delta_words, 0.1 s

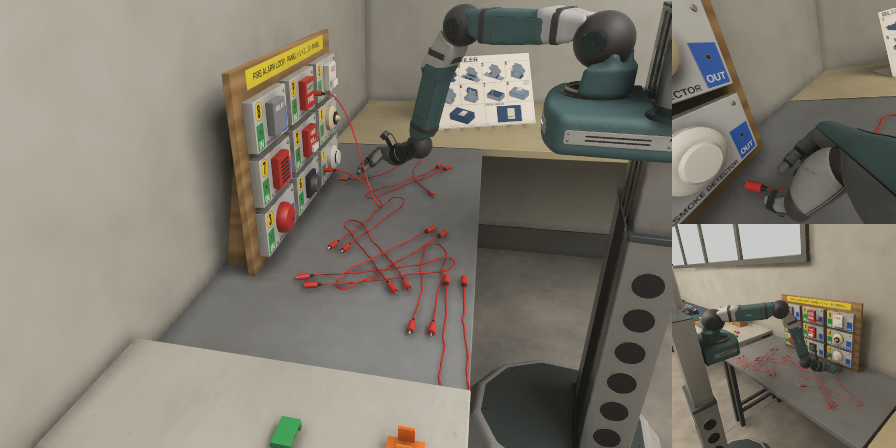R 56 598 1581, -81 59 5, 8 2 100, 14, tips 15 26 124, 15 67 125, 6 44 74. Base. Camera 1442, -2 45 89, 100 4 0

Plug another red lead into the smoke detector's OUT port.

R left 10 down 4 away 4 tipaway 0 open 1t500500500i500500500m500500500 B500500500
